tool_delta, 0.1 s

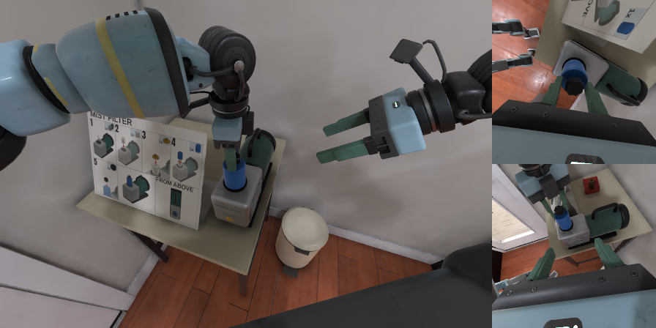R 154 213 262, -69 66 30, 41 1 91, 76. L -30 290 301, 0 100 0, 8 0 100, 43. Base. Head -12 46. Camera 1304, 0 72 69, 100 0 0

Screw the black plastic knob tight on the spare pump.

L500500500500500500460 B500500500 E500499
